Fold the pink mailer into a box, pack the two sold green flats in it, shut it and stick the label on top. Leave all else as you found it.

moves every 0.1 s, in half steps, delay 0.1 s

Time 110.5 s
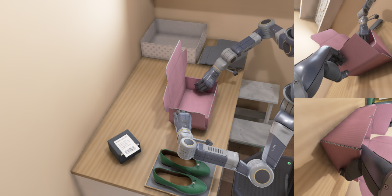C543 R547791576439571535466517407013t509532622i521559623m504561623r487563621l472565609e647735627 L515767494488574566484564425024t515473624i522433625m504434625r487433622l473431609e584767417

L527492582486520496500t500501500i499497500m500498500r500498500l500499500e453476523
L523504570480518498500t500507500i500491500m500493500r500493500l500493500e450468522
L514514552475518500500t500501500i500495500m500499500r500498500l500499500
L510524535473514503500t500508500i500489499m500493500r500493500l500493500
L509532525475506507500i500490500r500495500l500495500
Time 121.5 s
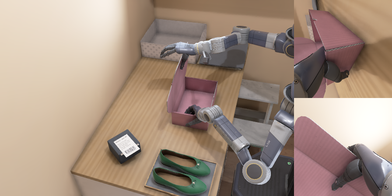C543 R508727557438577514424436513096t514486622i521606624m504606625r487607622l472605602e604730607 L524791511432572512465483408024t515473624i521434625m504434625r487433622l473430610e580761414

R528528488499500528500
R532536489500500523500t501502501
R530536489500500523500t500498500
R528532490500500525500t499497499e530552502
R526532491500500523500
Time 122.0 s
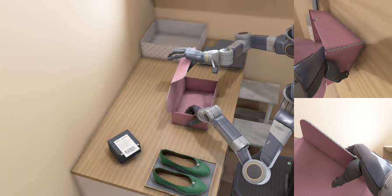C543 R516733554424563516438422511096t516489623i521606624m504606625r487607622l472605602e611742608 L524791511432572512465483408025t515473624i521434625m504434625r487433622l473430610e580761414

R525534491501500521500 Lt500500501
R517538494502500518500
R509540497502500516500 Lt501499501
R500518500499500503500 Lt501499500
R491484505494500483500e480468505
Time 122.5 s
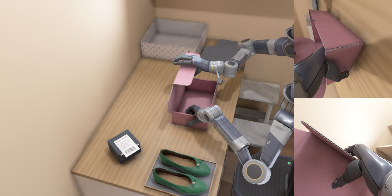C543 R519740552417553517447415510096t515488623i521606624m504606625r487607622l472605602e616751607 L524791511432572512465483408025t515474625i521434625m504434625r487433622l473430610e580761414

R482460509493500473500
R477452508494500470500 Lt500499499
R477452508495500474500
R481454507495498480500
R492446503496498489500e480448498
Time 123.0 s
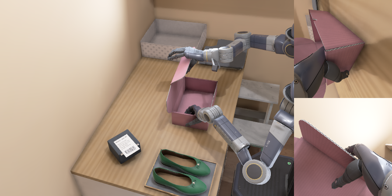C543 R514729555433573514429431514096t515488623i521606624m504606625r487607622l472605602e607736607 L524791511432572512465483408024t515473624i521434625m504434625r487433622l473430610e580761414

R509428495498500494500t500502501i500497501m500499500r500499500l500499500e480446498 Li500499500m500499500r500499500
R542436492499496498500t500514501i500488501m500491500r500491500l500493504e499464509 L494502496506498506500t500503500i500496500m500496500r500497500l500497500
R580466491500490500500t500516501i500486501m500488500r500488500l500492504e526490527 L484484497514496504500t500502500i500499500m500499500r500499500l500499500
R600490501502484499500t500513501i500488500m500488500r500489500e551506542 L480458498520496502500t500505500i500496500m500497500r500497500l500497500
R606504513504480494500i500497500m500490500r500490500l501493503e572516553 L491434499521498499500i500498500m500498500
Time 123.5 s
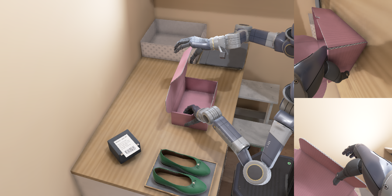C543 R525717553434575510426433510080t515500624i521593626m504597625r487597622l472598606e608728610 L522788511432572515467488406028t515475624i521432625m504431625r487431622l472429610e581762414

R605512527506476492500i500497500m500495500r500496500l500494503e591520555 L499416498516500498500t500502500
R600520537507474489500t500500498m500496500r500496500l500495502e614524558 L499410498512500498500
R592526546510472486500t500498500i500496500e627526549 L501408491508498497500
R584532551514470485500t500511501i500491500m500494500e638526536 L503406473504494499500
R574532554518470485500t500502500i500499500m500499500 L506416451499488498500
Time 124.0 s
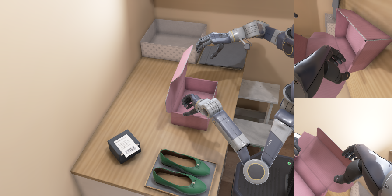C543 R551722562440580501420441487069t515504625i521587626m504589625r487589622l473588609e634733624 L521765510434571522468500405033t515478624i521429625m504429625r487429622l472427610e577755411

R566532555518472485500t500512499i500496500m500498499 L507430430499484496500
R553532555521472486500t500495499i500505500m500502500 L506442415500482494500
R543532555523472488500t500496499 L506452409500480494500
R536532553524474489500 L507462404497480492500e540476458
R529530551526476491500 L507468404497480492500e547478458
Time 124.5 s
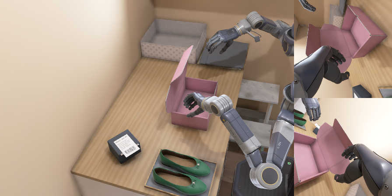C543 R568732579450587504422458453066t515506624i521588626m504588625r487589622l473588610e668739626 L523748486435575510486500401033t515477624i521429625m504429625r487429622l472427610e584746398

R522528550529478492500 L506476428498484494500
R515528548530478494500 L504490469
R510528545532480495500
R503526545533480497500
R500522542534482499500e505492502 L502500499
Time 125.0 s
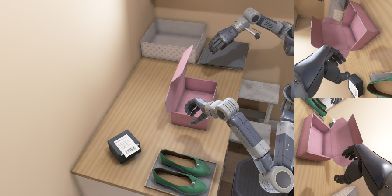C543 R571740592452586519432478430067t515506624i521588626m504588625r487589622l473588610e673740624 L524745476436577505492500400033t515477624i521429625m504429625r487429622l472427610e589744395

R496520537532484501500e501492502
R491518535533484503500e499492503
R486518532533484503500e495494504
R489512523526488501500e491496503
R497504510e496500501
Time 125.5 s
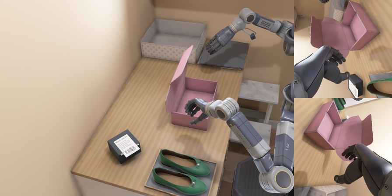C543 R568744602447577535444500417067t515506624i521588626m504588625r487589622l473588610e673739625 L524745476436577505493500400033t515477624i521429625m504429625r487429622l472427610e589744395

R503500501503500501500
hold
hold
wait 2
L499498498
hold
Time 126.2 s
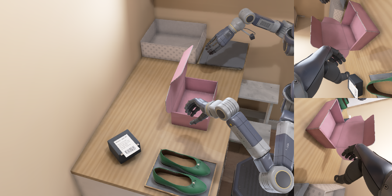C543 R568744602447577536444500417067t515506624i521588626m504588625r487589622l473588610e673739625 L524745476436577505493500400033t515477624i521429625m504429625r487429622l472427610e589744395

hold
L501498497503498501500t500499500i500501500m500501500r500501500
L500494494508486499500t500497500r500502500l500502500
L499492490514474497500t501491499i500504499m500503499
L496490489518468498500t500498500i500501500m500501500
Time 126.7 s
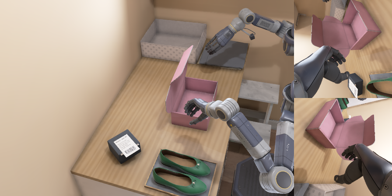C543 R568744602447577536444500417067t515506624i521588626m504588625r487589622l473588610e673739625 L523744475436577503500504400031t515476624i521430625m504430625r487430622l472428610e591745395

L495492487520468497500t500493498i500505499m500503499
L495492487520468497500t499503501i500500501m500500501
L495494487518468498500e513512500
L495496487518470496500m500499500
L495496487518470496500i500499500
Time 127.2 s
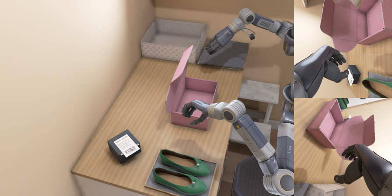C543 R568744602447577536444500417067t515506624i521588626m504588625r487589622l473588610e673739625 L521742472439579498530521407027t515474624i521432626m504431626r487431622l472429610e595750395

L495496487518468498500
L495496485518468498500
L495498485518468498500
L495500485518468498500
L495502487518468496500
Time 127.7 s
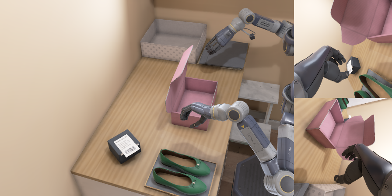C543 R568744602447577536444500417067t515506624i521588626m504588625r487589622l473588610e673739625 L520742468442581495554534423028t515475625i521432626m504431625r487431622l472429610e596754397

L495502485520468495500
L494502483518468498500
L495502485518470498500
L493504486518470498500e493512515
L492506484518468496500
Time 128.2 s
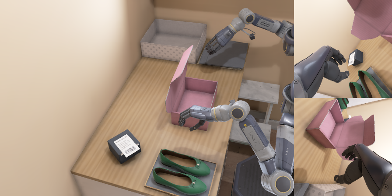C543 R568744602447577536444500417067t515506624i521588626m504588625r487589622l473588610e673739625 L518743464446584493574543449028t515475625i521432626m504431625r487431622l472429610e595760402

L494508483518468496500
L494508483518468498500
L495508485518468498500
L494508483518468496500
L494510483518468496500
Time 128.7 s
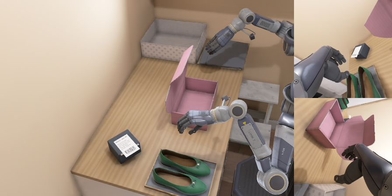C543 R568744602447577536444500417067t515506624i521588626m504588625r487589622l473588610e673739625 L516745460451587493586547482028t515475625i521432626m504431625r487431622l472429610e593765407

L494512483518468496500
L493514481518468498500e491508516
L493514481518470498500
L494518483518470496500
L494518483518468496500
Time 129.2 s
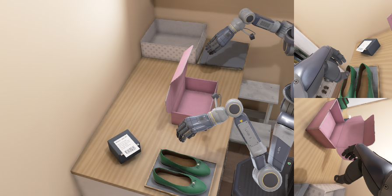C543 R568744602447577536444500417067t515506624i521588626m504588625r487589622l473588610e673739625 L514749455456590495588544516028t515475625i521432626m504431625r487431622l472429610e590767412

L491518482518468498500
L491522482518468498500
L493524481518468496500
L493526481518468496500e495506515
L493528481518470496500e498506513
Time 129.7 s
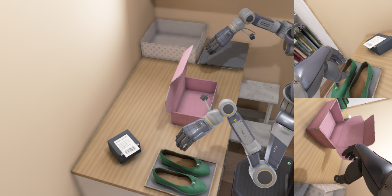C543 R568744602447577536444500417067t515506624i521588626m504588625r487589622l473588610e673739625 L511755450461592499578534552028t515475625i521432626m504431625r487431622l472429610e587771419

L493530481518470498500e500510517
L493534479518468498500e500514519
L493540479518468496500e502514518
L493546479518468496500e507514519
L493548481518470498500e509514518
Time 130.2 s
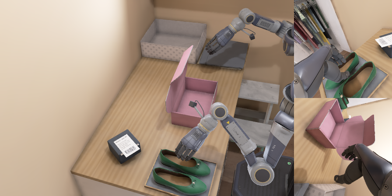C543 R568744602447577536444500417067t515506624i521588626m504588625r487589622l473588610e673739625 L509765445464593504560520578028t515475625i521432626m504431625r487431622l472429610e588774424

L498530488510482499500
hold
L502498499500500500500
hold
hold
hold
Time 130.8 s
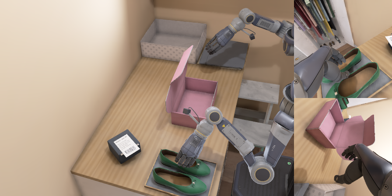C543 R568744602447577536444500417067t515506624i521588626m504588625r487589622l473588610e673739625 L508771443464593506551514585028t515475625i521432626m504431625r487431622l472429610e589776425

L502524499
L502548499
L503558501
L501554502
L502544499
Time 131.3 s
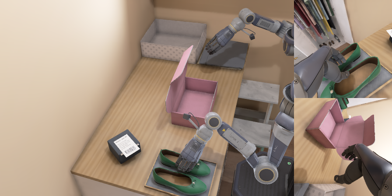C543 R568744602447577536444500417067t515506624i521588626m504588625r487589622l473588610e673739625 L508781444464593506551514585028t515475625i521432626m504431625r487431622l472429610e595780428

L502534499e521510505
L502528499e516506503
L502526499e515506505
L501520497
Lt500494500i500506500m500504501r500504501l500505500
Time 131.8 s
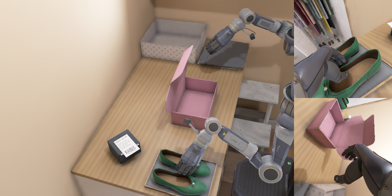C543 R568744603447577536444500417067t515506624i521588626m504588625r487589622l473588610e673739625 L508788444463593505551515585028t515475625i521432626m504432625r488433621l472429610e601783430

hold
R499498496 Lt500494500i500506500m500504501r499504500l500505500
Lt500494500i500506500m500505500r499505500l500506500
Lt500495500i500506500m500506500r499505500l500506500
Lt500495500i500506500m500506500l500506500
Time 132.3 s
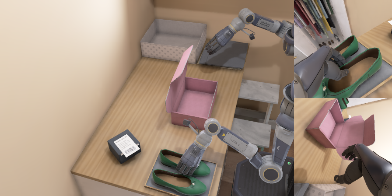C543 R568745603447577536444500417067t515506624i521588626m504588625r487589622l473588610e673739625 L508789444464593506551515585011t515466625i521441626m504439626r487441621l472438610e601783430

Lt500494500i500507500m500506500r500505500l500506500
Lt500494500i500507500m500506500r500505500l500506500
Lt500494499i500504499m500506499r500505500l500506500
Lt501492498i500506498m500502499r500507500l501507500
Lt502479492i499512495m500503498r501503499
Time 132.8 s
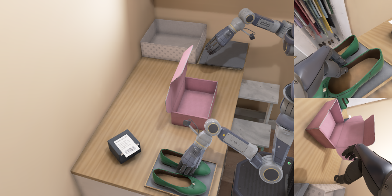C543 R568744603447577536444500417067t515506624i521588626m504588625r487589622l473588610e673739625 L508789444464593506551514585001t515463625i521446627m504446626r487447622l472446610e601783430

Lt504467484i499516492m500506496r501505498
Lt505463481i498518491m500507496r501506497
Lt504463481i497520490m500508496r501505498l500502499
Lt503465482i495521490r501506497
Li495522490
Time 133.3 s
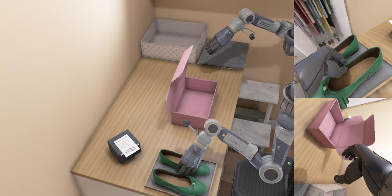C543 R568744602447577536444500417067t515506624i521588626m504588625r487589622l473588610e673739625 L508790444464593506551514585000t516460625i524447626m503448624r487448622l473451609e601783430

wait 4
L501498497
hold
hold
hold
L502470499
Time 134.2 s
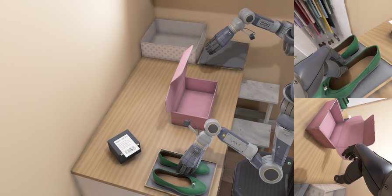C543 R568744603447577536444500417067t515506624i521588626m504588625r487589622l473588610e673739625 L508789443464593506551514585000t515459624i521446627m503448624r487449621l473451609e602783430

L503438501
L506414504500504500500
L508404512502510499500e440462474
L516408526502520499500e447464476
L523424541500528500500e462472484
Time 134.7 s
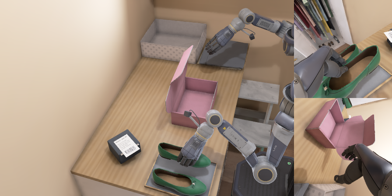C543 R568744602447577536444500417067t515506624i521588626m504588625r487589622l473588610e673739625 L509770446464593508555514582000t515459624i521446627m503448624r487449621l473451609e589775425

L527446548500534500500t502466483i498524489r501504498e478482491
L527464552500536500500e488492496
L526478555502536499500e494498502
L524486557502536499500e497500503
L522492558500536500500e499502503
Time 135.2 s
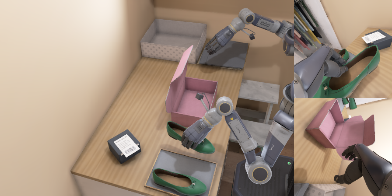C543 R568744602447577536444500417067t515506624i521588626m504588625r487589622l473588610e673739625 L515760458468593518577514563000t515459625i521446627m503448624r487449621l473451609e585773424

L523494560500536500500e499502504
L524496562502536499500e498502507
L524498563502536499500e496502508
L523500566502536499500e494502508
L522502569500536500500e493500509
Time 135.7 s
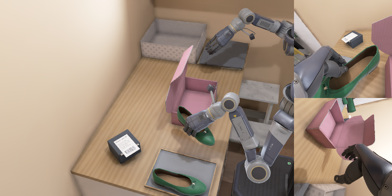C543 R568745603447577536444500417067t515506624i521588626m504588625r487589622l473588610e673739625 L522759476476593527593514533000t515459625i521446627m503448624r487449621l473451609e585773426

L523502570500536500500e489502512
L523504572502534499500e488500513
L522504575502534499500e484496514
L521504577502536499500e480494516
L520504582500536500500e477492519
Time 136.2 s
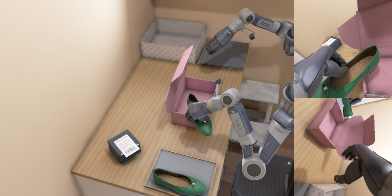C543 R568744603447577536444500417067t515506624i521588626m504588625r487589622l473588610e673739625 L528760498488593534599514497000t515459625i521446627m503448624r487449621l473451609e581772430

L522504586500536500500e474490524
L521504590502536499500e471488527
L521506595502534499500e467486533
L521506596501534502500e465484538
L520506599501532502500e464480542
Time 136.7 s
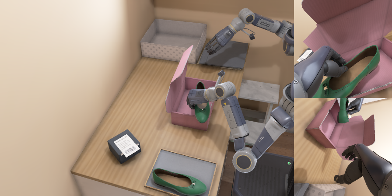C543 R568745603447577536444500417067t515506624i521588626m504588625r487589622l473588610e673739625 L534762521499593536594513468000t515459625i521446627m503448624r487449621l473451609e574769436

L518504600502528499500t501467483i498525488r501503499e464478549
L515502592502524499500e469478549
L509500556502516499500
hold
L501498496
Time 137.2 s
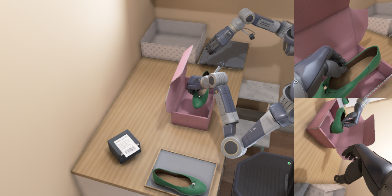C543 R568745603447577536444500417067t515506624i521588626m504588625r487589622l473588610e673739625 L538763545508593535583513446000t515459625i522446627m503448624r488448622l473451609e565764448

hold
hold
hold
hold
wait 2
L502526499
